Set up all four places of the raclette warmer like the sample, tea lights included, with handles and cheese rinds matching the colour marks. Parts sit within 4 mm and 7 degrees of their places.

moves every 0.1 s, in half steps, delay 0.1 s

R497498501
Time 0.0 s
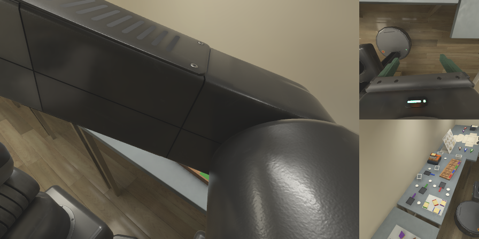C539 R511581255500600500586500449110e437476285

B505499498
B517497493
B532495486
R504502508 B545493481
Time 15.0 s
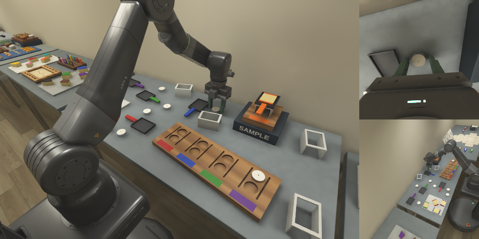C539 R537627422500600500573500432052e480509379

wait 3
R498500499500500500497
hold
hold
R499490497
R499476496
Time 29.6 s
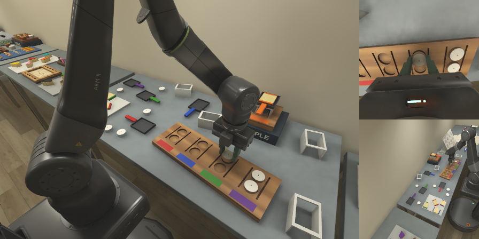C539 R534619346500600500573500432037e479486338

hold
R498504499
R498508499
R498512499
R496514501
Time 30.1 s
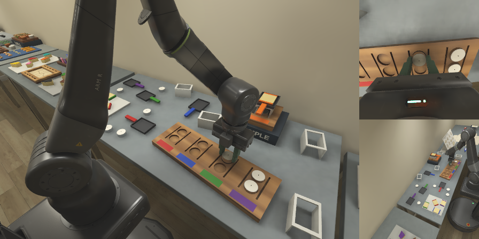C539 R534621346500600500573500432037e480487339

R496512501
R498506499500500500517
hold
hold
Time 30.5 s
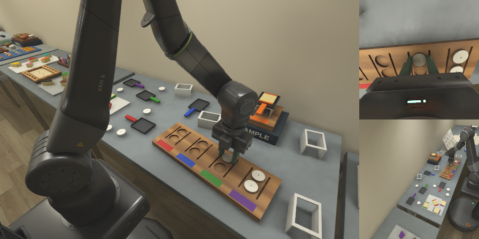C539 R534623346500600500573500432040e481488340

hold
hold
hold
R496488501
R494476500
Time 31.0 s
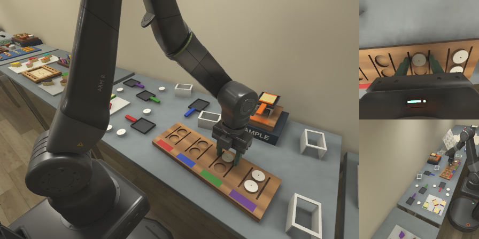C539 R534622346500600500573500432054e481487339

R485466506
R471464511
R449474520
R429488529
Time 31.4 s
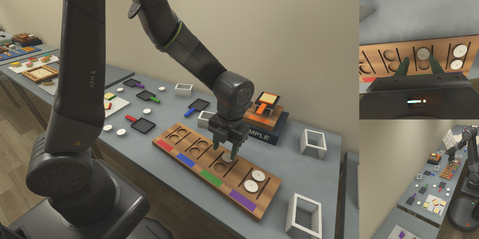C539 R528615349500600500573500432054e472483338

R414496536
R405498537
R402498538
R402500538
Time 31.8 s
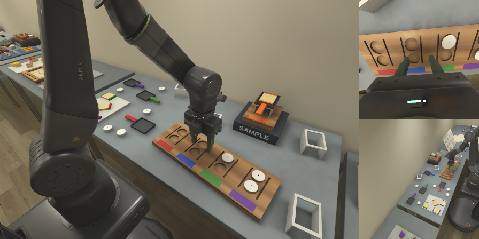C539 R508615357500600500573500432054e460479340

R404500539
R404500539
R404498539
R404498539
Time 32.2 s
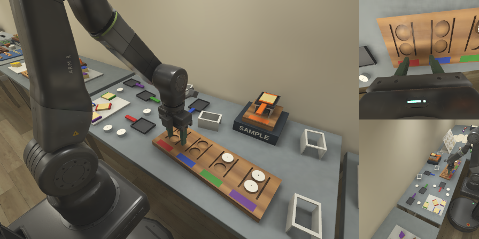C539 R486615366501600500573499432054e448476341

R404500539
R404500539
R404500539
R404500541
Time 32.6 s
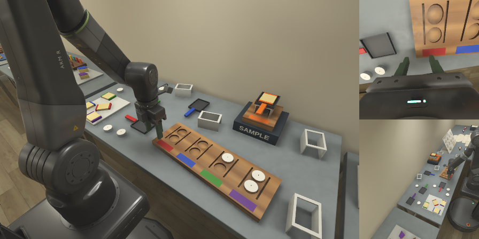C539 R465615375501600500573499432054e437475341

R404500541
R404500539
R409498537
R418500535
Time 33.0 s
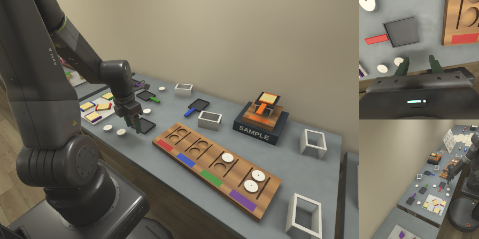C539 R444615383501600500573499432054e428474342

R433504530
R447510524
R465518516
R480524508
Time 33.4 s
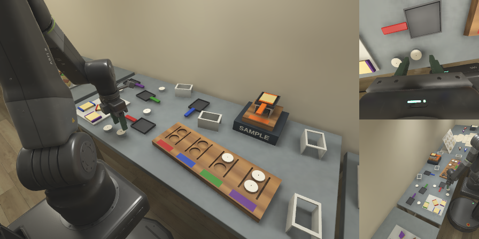C539 R432617388501600500573500432054e423476347

R492518504
R500510500
hold
hold
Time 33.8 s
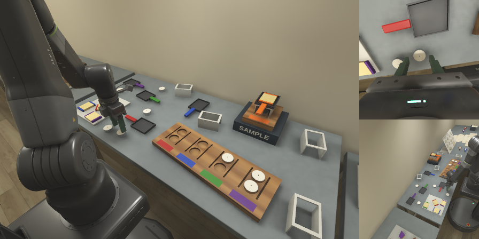C539 R431620389500600500573500432054e422477351

hold
hold
hold
R503500499
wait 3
R503510499
R503522499
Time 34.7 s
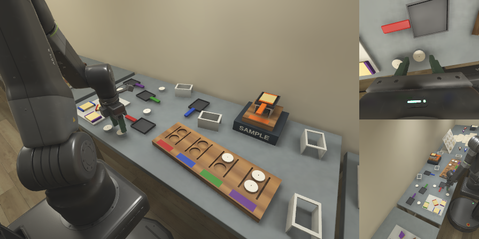C539 R432621389500600500573500432054e422478352

R501526498
R501526498
R500518500
R500508500
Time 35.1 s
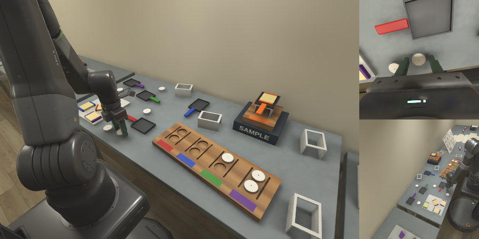C539 R432626389500600500573500432054e421481359

R501502498
hold
hold
R501500498500500500481
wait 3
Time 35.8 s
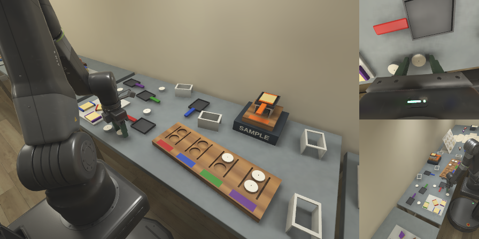C539 R432627388500600500573500432054e420481360

hold
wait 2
R500498500500500500497
hold
R503500499
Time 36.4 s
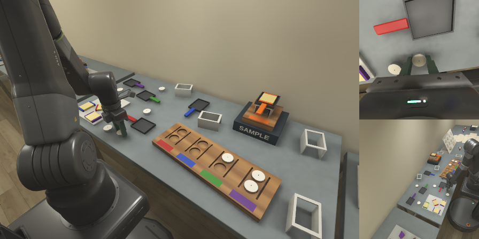C539 R432627389500600500573500432037e420481360

hold
R501498498
R503488497
R513476494
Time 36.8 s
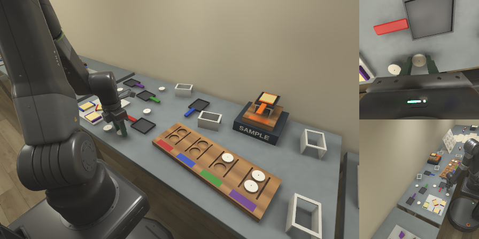C539 R432626389500600500573500432037e420481360

R532456486
R550444477
R570454467
R587470462
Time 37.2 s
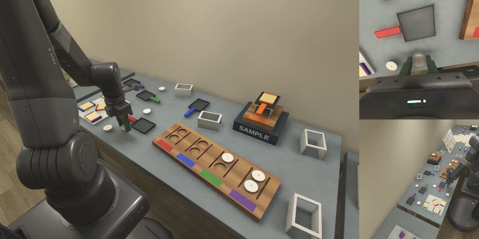C539 R443616384500600500573500432037e428475344

R595486458
R598496455
R596500455
R597500453
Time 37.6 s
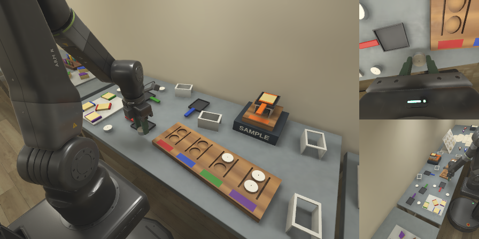C539 R464614374499600500573501432037e436474340

R595500450
R595502450
R595502450
R593500450
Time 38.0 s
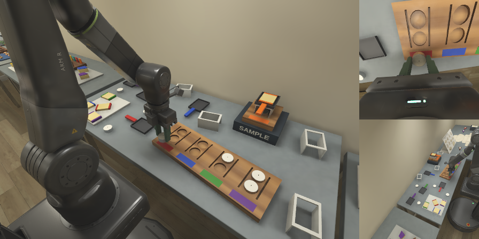C539 R485614364499600500573501432037e446475339

R592500447
R592500447
R591502444
R591502444
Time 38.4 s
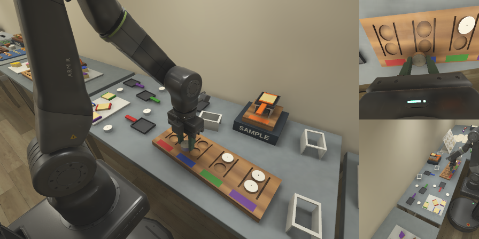C539 R505614352499600501573501432037e458477337

R584500446
R576500450
R563506458
R549510468
